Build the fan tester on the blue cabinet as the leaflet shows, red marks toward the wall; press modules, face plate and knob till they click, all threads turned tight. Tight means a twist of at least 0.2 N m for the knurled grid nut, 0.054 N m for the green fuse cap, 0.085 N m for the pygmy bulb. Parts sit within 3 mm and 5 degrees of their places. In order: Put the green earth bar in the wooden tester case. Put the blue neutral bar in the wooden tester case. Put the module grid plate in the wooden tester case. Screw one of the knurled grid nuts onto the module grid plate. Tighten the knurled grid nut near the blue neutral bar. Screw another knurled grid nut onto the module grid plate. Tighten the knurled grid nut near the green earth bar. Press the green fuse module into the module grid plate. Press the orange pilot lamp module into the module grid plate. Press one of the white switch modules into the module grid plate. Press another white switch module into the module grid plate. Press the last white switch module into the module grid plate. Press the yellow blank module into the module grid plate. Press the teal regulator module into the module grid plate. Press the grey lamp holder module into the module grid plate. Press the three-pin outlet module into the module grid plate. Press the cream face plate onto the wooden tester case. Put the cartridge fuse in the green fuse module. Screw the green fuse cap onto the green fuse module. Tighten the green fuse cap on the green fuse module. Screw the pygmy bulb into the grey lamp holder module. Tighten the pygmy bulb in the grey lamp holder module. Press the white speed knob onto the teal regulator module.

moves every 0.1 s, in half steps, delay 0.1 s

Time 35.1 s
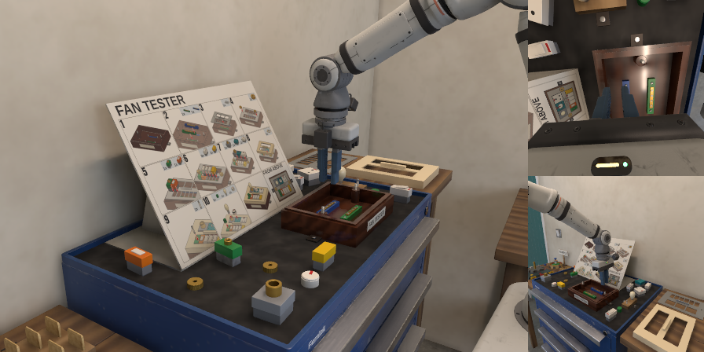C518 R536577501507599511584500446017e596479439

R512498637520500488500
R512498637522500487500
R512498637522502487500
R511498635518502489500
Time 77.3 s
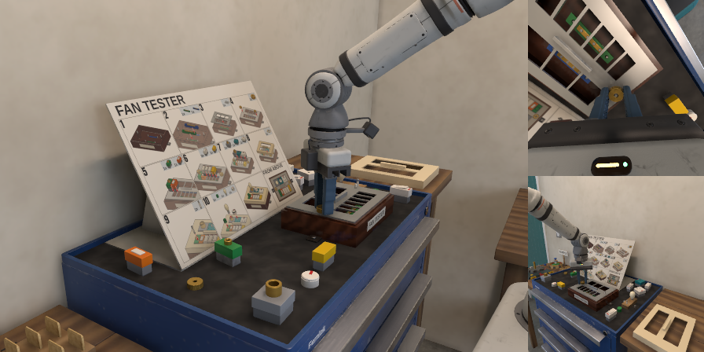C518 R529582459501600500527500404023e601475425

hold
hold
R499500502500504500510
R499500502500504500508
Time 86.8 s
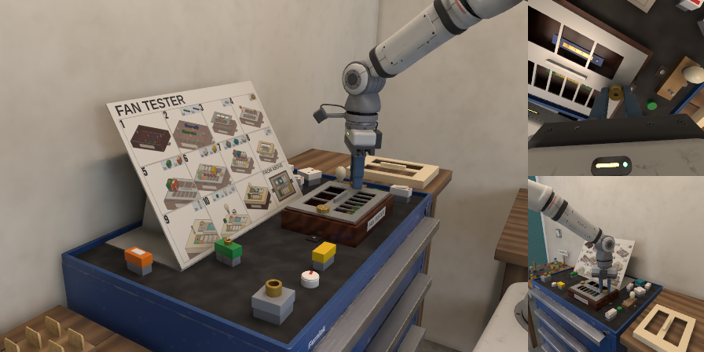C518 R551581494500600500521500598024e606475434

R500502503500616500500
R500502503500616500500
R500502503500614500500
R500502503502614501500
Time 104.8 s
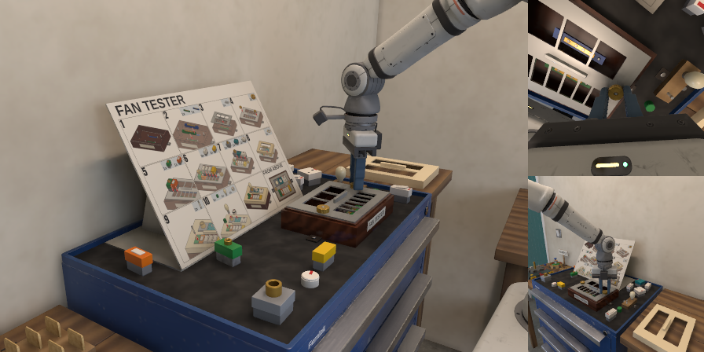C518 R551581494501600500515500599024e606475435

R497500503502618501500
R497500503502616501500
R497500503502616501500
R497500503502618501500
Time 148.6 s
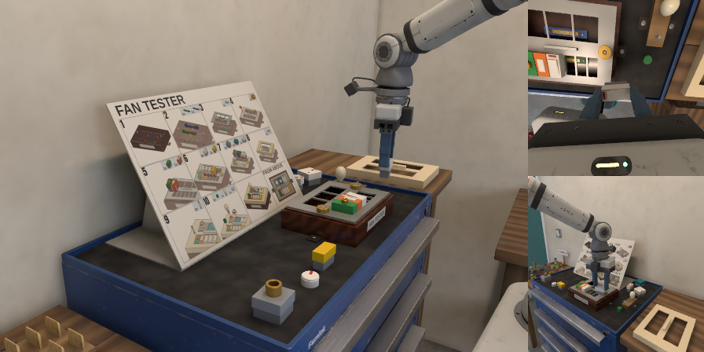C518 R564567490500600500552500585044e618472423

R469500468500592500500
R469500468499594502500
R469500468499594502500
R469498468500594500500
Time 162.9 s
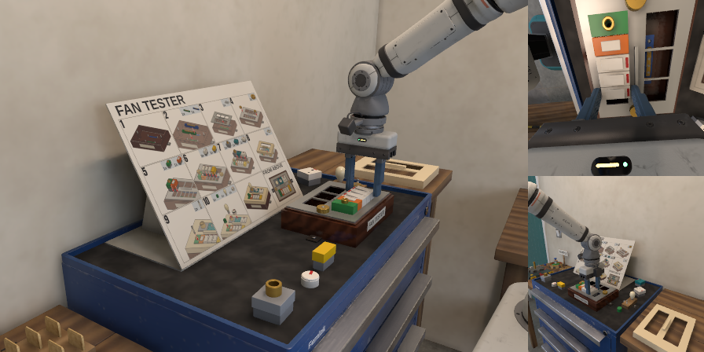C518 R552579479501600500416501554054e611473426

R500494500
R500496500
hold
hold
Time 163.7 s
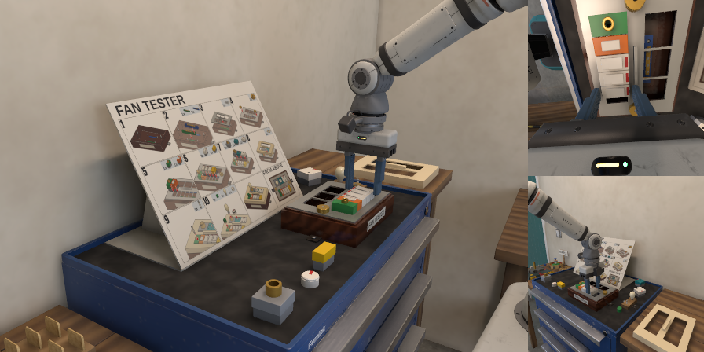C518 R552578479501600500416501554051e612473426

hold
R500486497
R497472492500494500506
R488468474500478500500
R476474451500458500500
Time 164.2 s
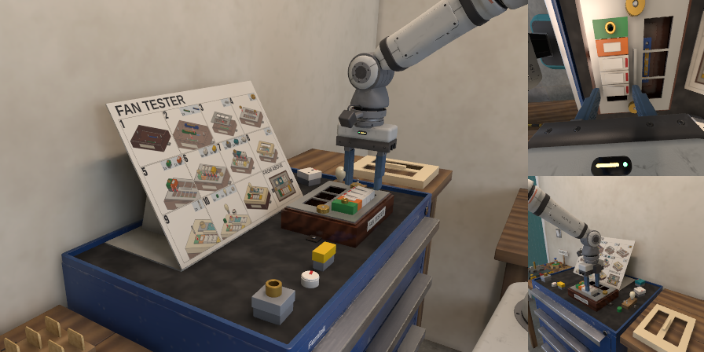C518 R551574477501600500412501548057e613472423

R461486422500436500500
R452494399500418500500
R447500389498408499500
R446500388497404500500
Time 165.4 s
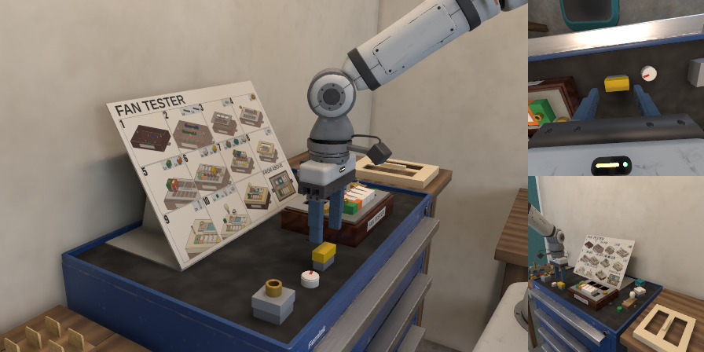C518 R526580426501600501445501416057e605473415

R500500500
hold
hold
hold
R499520502
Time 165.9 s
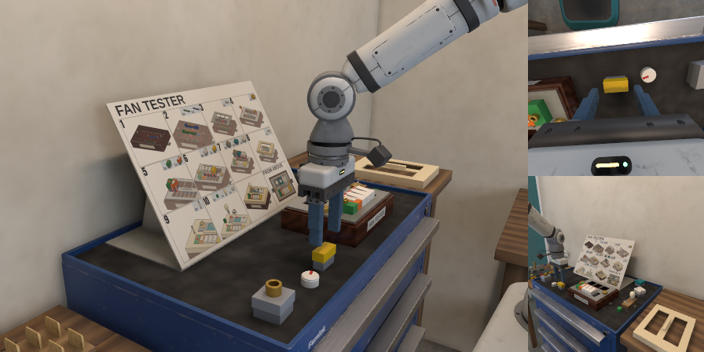C518 R526580426501600500445501416057e605473416

R499540502500502500500
R497542500
R500530500
hold
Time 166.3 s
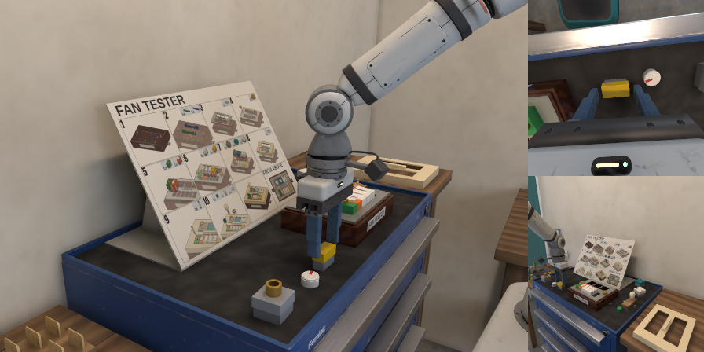C518 R526587426501600500445501417057e600474416

R500504500
hold
R500500500500500500480
hold
hold
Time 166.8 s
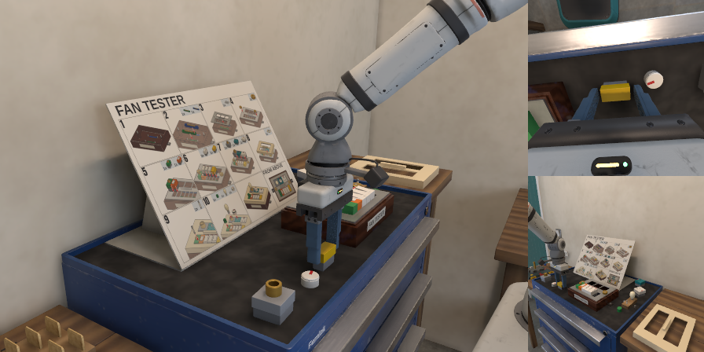C518 R526588426501600500445501417055e600474416

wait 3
R500500500500500500491
hold
hold
R500490500
R502476501
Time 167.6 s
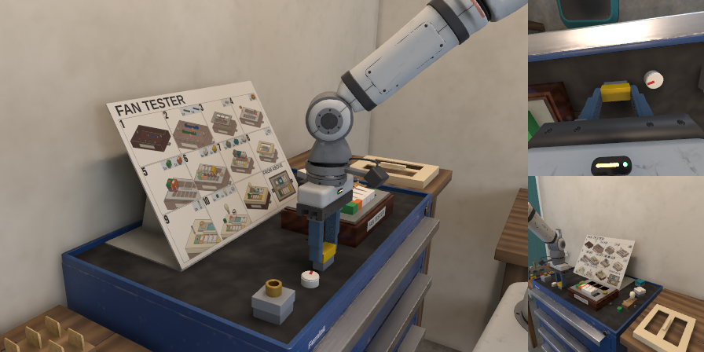C518 R526588427501600500445501417044e600474416

R503448508500506500500
R510424519500516500500
R525414548500536500500
R539418575500556500500
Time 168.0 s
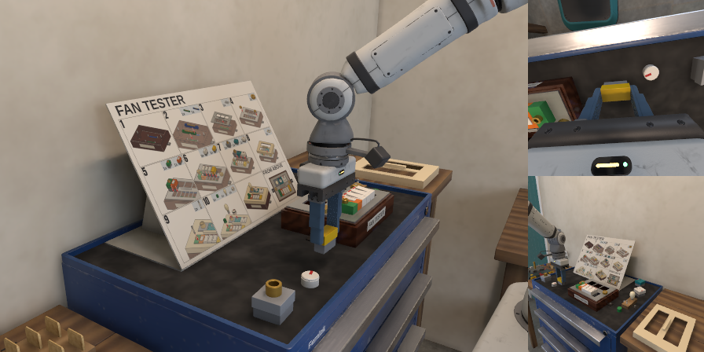C518 R527576429500600500438500422044e609472416

R549444597500574500500
R554470609500584497500
R557490615500588497500
R557498615501588498500
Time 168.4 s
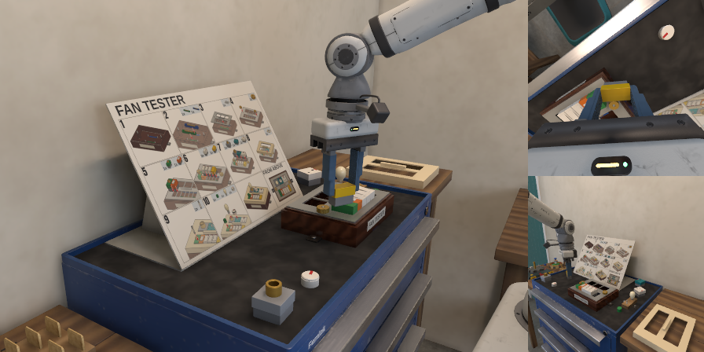C518 R539566453500600499404500473044e617471417

R559502613501588498500
R556502613503588497500
R552502605503580497500
R544506590501568498500
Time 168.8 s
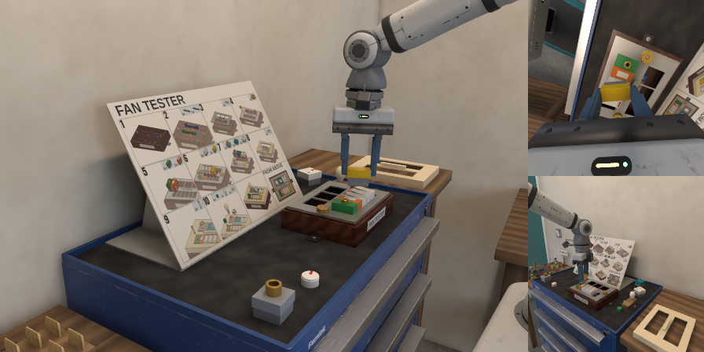C518 R549566473500600499404501527044e617472421

R532512561501546498500
R517518533501526498500
R505514512
hold
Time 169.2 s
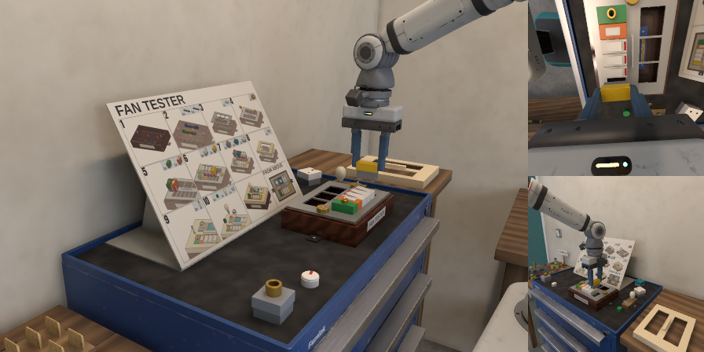C518 R555568484501600499416501554044e615472424

hold
R500500500
R500502500
R502518501500502500500
R502534501
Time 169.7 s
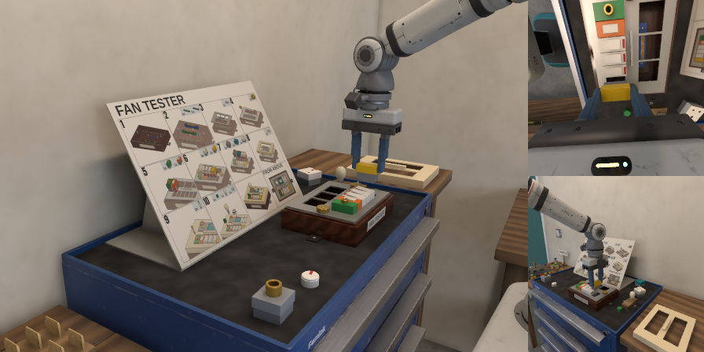C518 R555570484501600499416501554044e614472424

R500536500502500501500
R500530500
R501524498
R500520500
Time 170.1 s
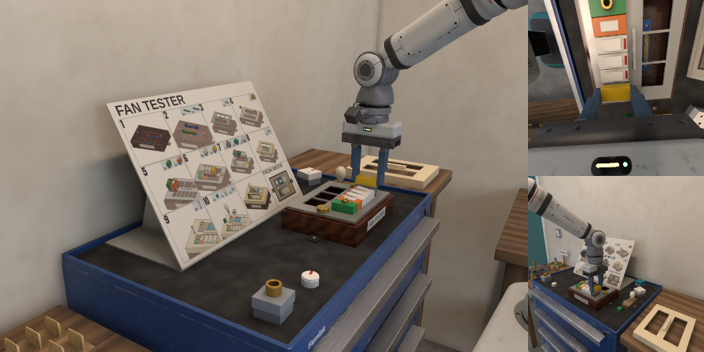C518 R555576484500600500416500554044e613473426

R500516500
R500516500
R500516500
R500516500
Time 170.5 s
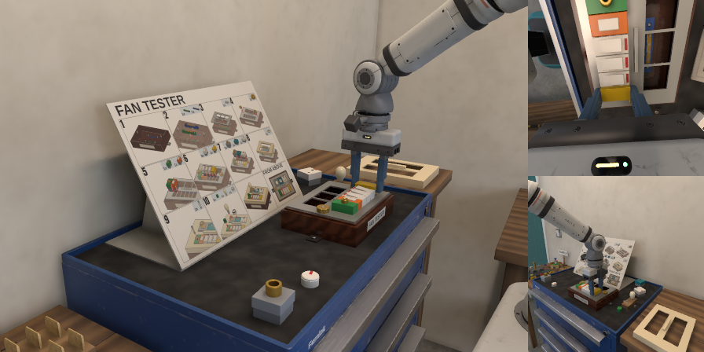C518 R555580484500600500416500554044e611473427

R500518500
R500522500
R500522500
hold
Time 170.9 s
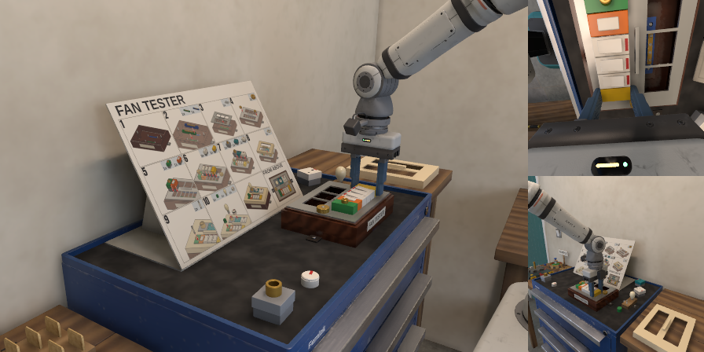C518 R555581484500600500416500554044e611473428

R500512500
R500506500
R500504500
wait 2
R500504500500500500510
hold
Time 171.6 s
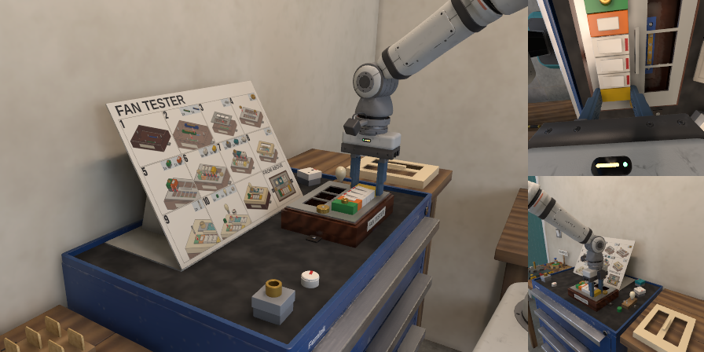C518 R555581484500600500416500554044e611473428

R500502500
R500496500500500500496
R500490500500500500497
hold
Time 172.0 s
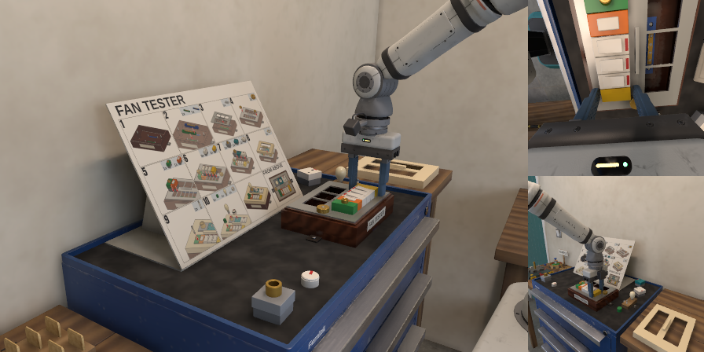C518 R555580484500600500416500554050e611473428

hold
hold
hold
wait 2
R500486500
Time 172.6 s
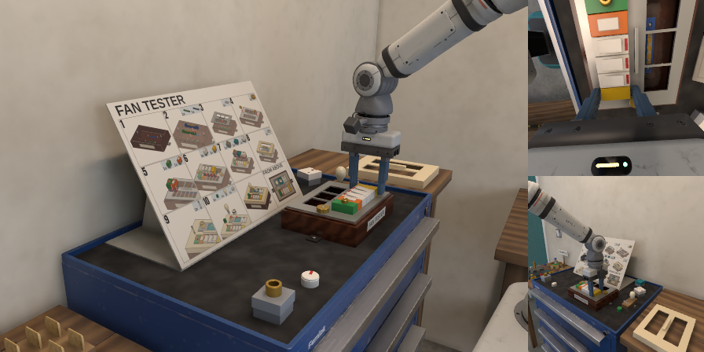C518 R555580484500600500416500554051e611473428

R497470503500500500506
R486450517500502500500
R472440536497504500500
R447454565496506502500
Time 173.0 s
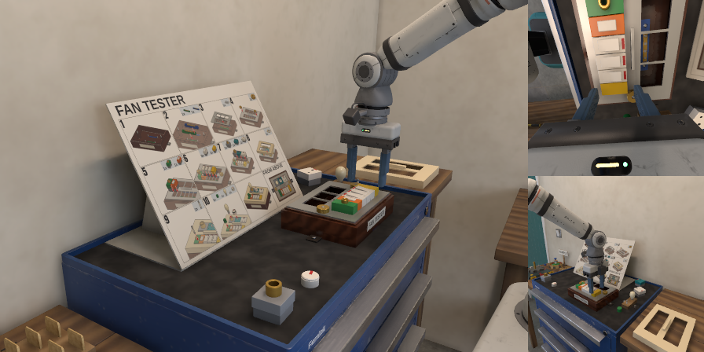C518 R552571488500600499417500555057e611473428

R428478588495508503500
R416496602495508503500
R412502603496508505500
R410502602496510505500
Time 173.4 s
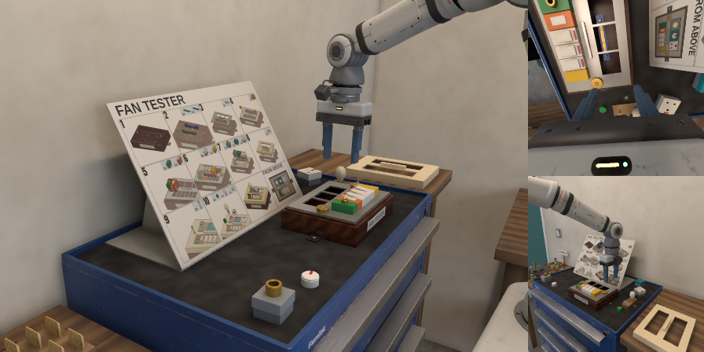C518 R538568505498600496419501559057e597481444

R407500602496510505500
R404502600496510505500
R403506596496510505500
R404526584496508505500
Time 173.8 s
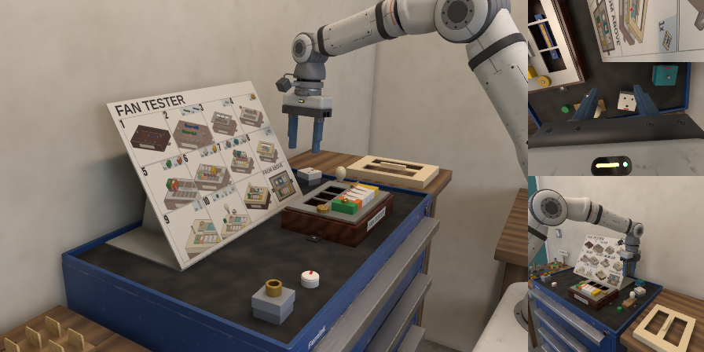C518 R518568526495600493424501565057e581498464

R413546571496508505500
R437548546499506504500
R464534524
R486516507
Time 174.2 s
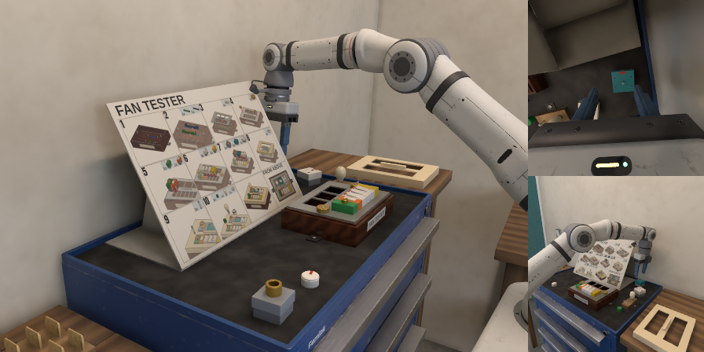C518 R503576538493599490427501568057e570517475

hold
hold
hold
hold
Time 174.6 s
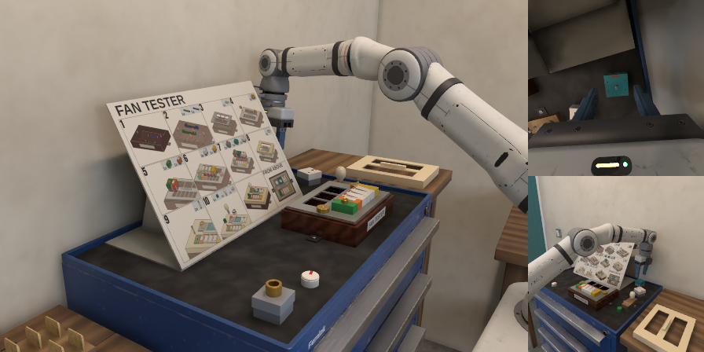C518 R502577539492599491427500568057e569517475

hold
R499516502
R499532502500498500500
R499540502
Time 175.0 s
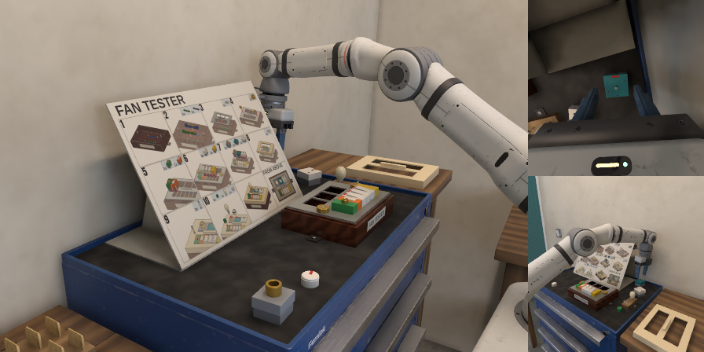C518 R502581539492599491427500568057e569518476

R500532500
R500524500
R500518500
hold
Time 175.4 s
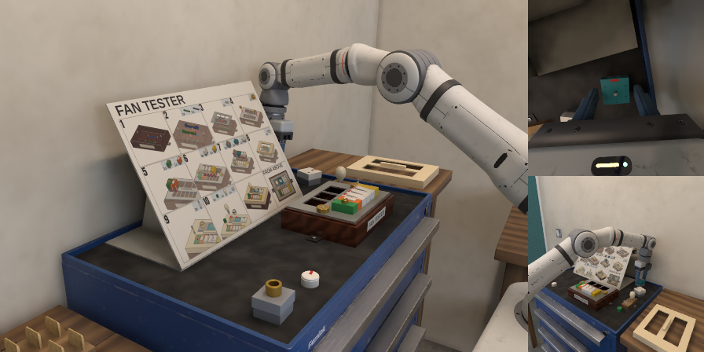C518 R502586539492599491426501568057e569518476

hold
R501498498500500500480
hold
hold
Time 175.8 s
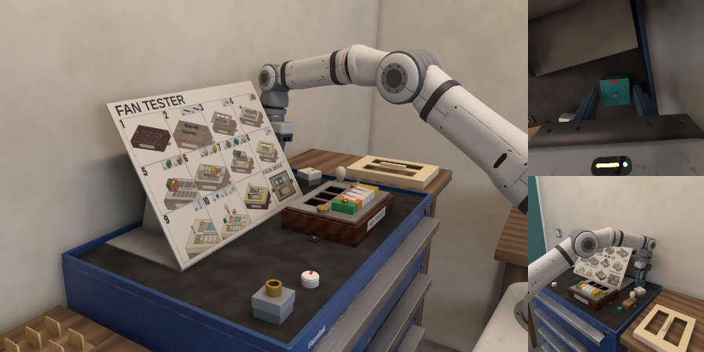C518 R502587539492599491426501568045e569518476

R500500500
hold
hold
R500488500500500500490
R503472500500502500500
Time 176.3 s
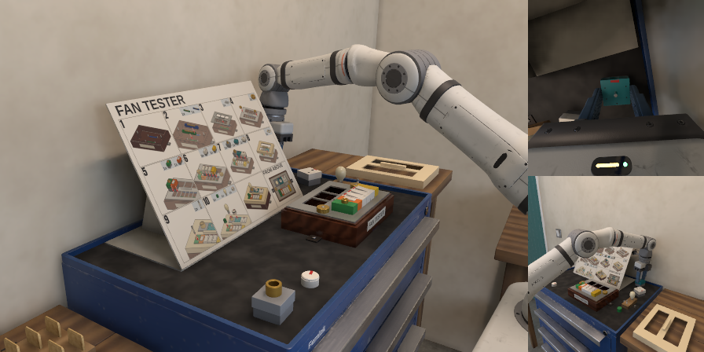C518 R502586539492599491426501568044e569518476

R515442497500508500500
R534418495499518502500
R562414477499538502500
R587430453500556500500
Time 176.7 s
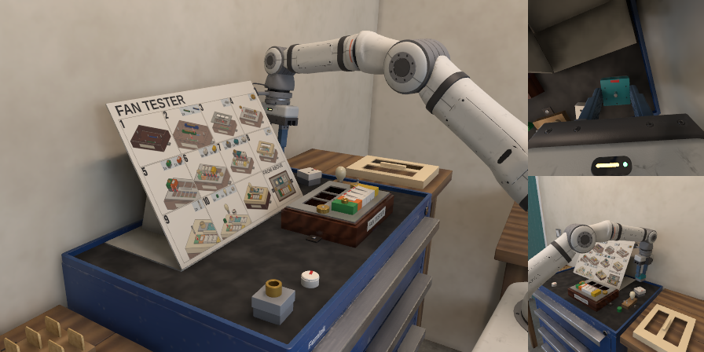C518 R511570536490599492441500581044e575508472

R590458422501568498500
R579482399498572499500
R559498382498574499500
R546500376498574499500
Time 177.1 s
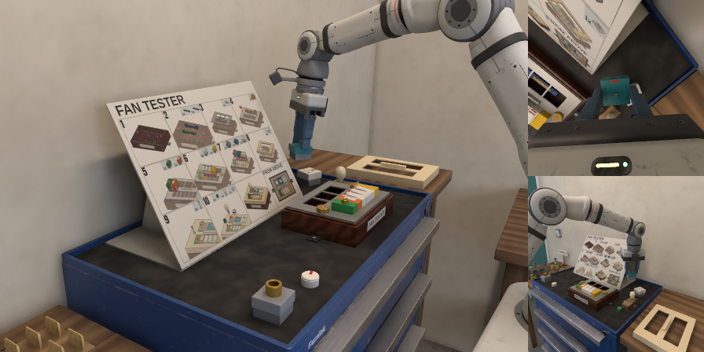C518 R524567518488599498483500599044e592485451

R537500371498574499500
R530500373498574499500
R523500380498568499500
R518500392498560499500
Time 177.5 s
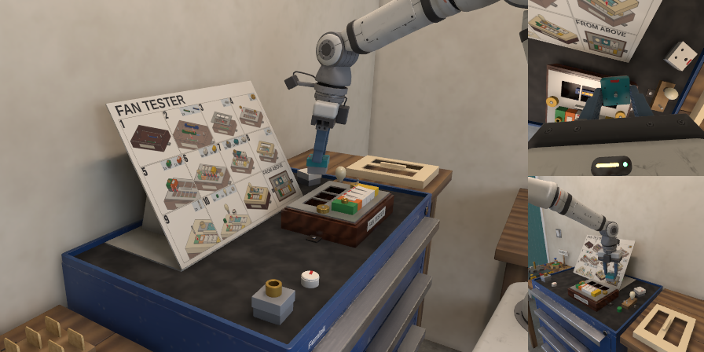C518 R531566492489599505535499594044e604475432

R513500427497542500500
R505500460497524500500
R502500486
hold
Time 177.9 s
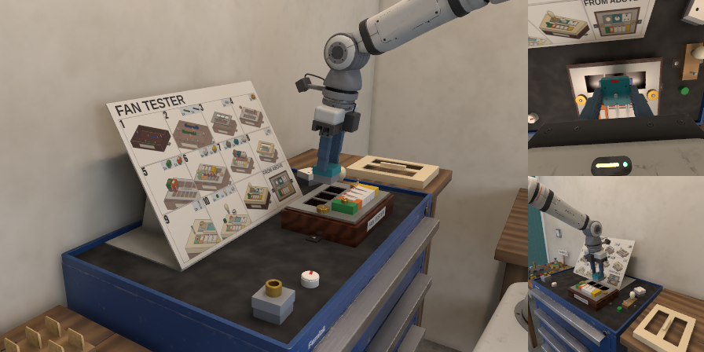C518 R533567481490599506554500584044e608473426

R500498500
hold
hold
hold
R500516500
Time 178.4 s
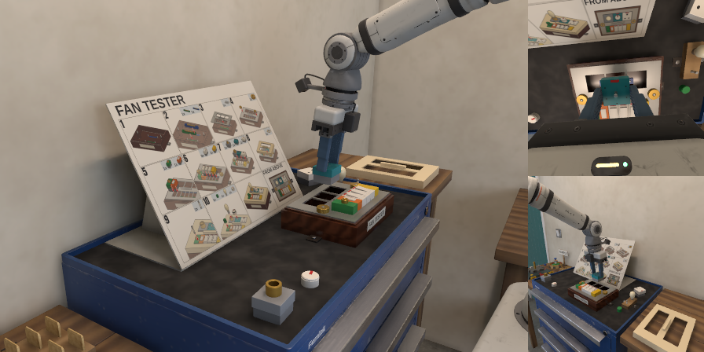C518 R533566481490599506554500584044e608473426

R500534500
R499540502502500501500
R499532502
R501524498
